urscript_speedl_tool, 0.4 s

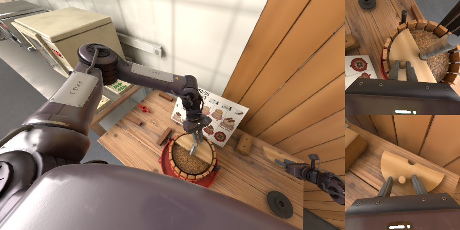R 653 722 174, -1 79 62, 100 0 1, 50. L 128 538 231, 24 85 -48, -90 1 -44, 17. Base. Camera 1477, 0 81 58, 100 0 0

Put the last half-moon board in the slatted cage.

speedl(in_tool([0.000, -0.002, 0.004, -0.01, 0.00, -0.01]), a=5) # right
rq_move(248) # right
speedl(in_tool([0.000, 0.000, 0.000, 0.00, 0.00, 0.00]), a=5) # left
rq_move(254) # left
set_base([0.000, 0.000, 0.000])
